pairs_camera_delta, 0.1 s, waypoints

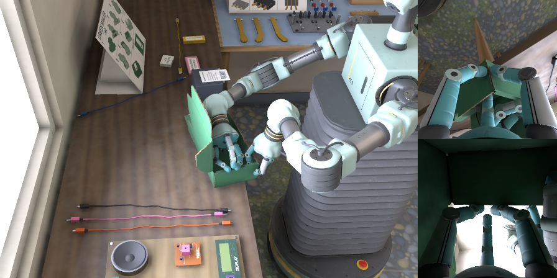R 75 87 1365, 22 85 -48, 88 -39 -27, 12, tips 0 -14 146, 9 10 146, -13 7 146. L 156 102 1431, -28 74 61, -1 63 -77, 6, tips 0 14 142, 8 -5 142, -8 -4 142. Base. Camera 1892, 3 -72 -69

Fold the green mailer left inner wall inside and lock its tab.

R: position x=+1 y=+14 z=+13 rotation rx=+0.7 ry=+0.0 rz=+0.0 grip=+26 thumb thumb_x=+0 thumb_y=-14 thumb_z=+5 index index_x=+29 index_y=-10 index_z=+3 middle middle_x=-1 middle_y=+1 middle_z=-1 | L: position x=+0 y=-1 z=+0 rotation rx=+0.3 ry=+0.0 rz=+0.0 grip=-5 thumb thumb_x=-2 thumb_y=-14 thumb_z=-8 index index_x=-9 index_y=+2 index_z=-4 middle middle_x=+19 middle_y=+14 middle_z=-18 | base forward=+0 left=+0 turn_left=+0.0
